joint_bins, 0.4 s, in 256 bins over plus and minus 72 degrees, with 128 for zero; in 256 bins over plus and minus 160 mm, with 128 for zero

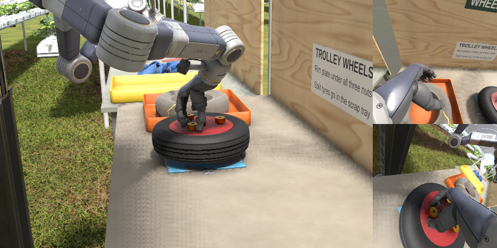R joints 41 65 -96 78 104 -77 -90, 419 -112 109, 0 0 -100, -52 85 0, 38, tips 15 21 124, 24 73 125, 7 75 126, -10 40 65, -21 39 59. L joints 82 22 -45 107 61 -82 11, 460 311 241, 23 -64 -73, -96 -27 -6, 65, tips 15 -7 124, 21 -87 125, 4 -87 126, -13 -87 122, -28 -89 109. Torso joints 716. Base. Camera 290 -1254 457, 9 95 -29, 99 -11 -3

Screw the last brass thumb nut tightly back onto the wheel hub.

92 138 124 103 125 91 57 73 128 135 128 128 121 128 128 120 128 128 128 128 128 128 128 128 128 128 128 128 128 128 172 128 128 128 128 128 128 128 128 128 128 128 128 128 128 128 128 128 128 128
